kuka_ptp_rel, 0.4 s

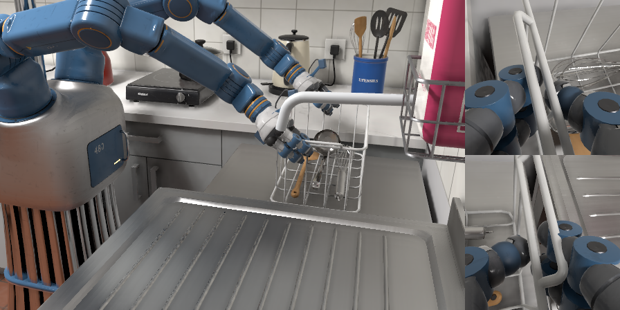R joints 11 68 29 77 50 -51 7, 736 -137 102, 79 -26 -56, -22 -97 14, 0, tips 0 -19 114, 15 6 118, -16 1 115. L joints -11 71 -51 67 113 40 -7, 758 235 104, 78 -26 -57, -21 -97 15, 0, tips 0 13 115, 15 -9 119, -15 -9 119. Torso joints 260. Camera 851 -1075 464, -25 89 -37, 96 28 0

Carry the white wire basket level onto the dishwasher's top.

R: PTP_REL {A1 0.20, A2 2.64, A3 -0.89, A4 -1.64, A5 -2.45, A6 0.47, A7 1.96}
R: GRIP(0.0)
R: SET_index({index_x 0.2, index_y 0.1, index_z -0.5})
L: PTP_REL {A1 1.43, A2 2.32, A3 0.93, A4 -1.73, A5 1.79, A6 -0.46, A7 -1.57}
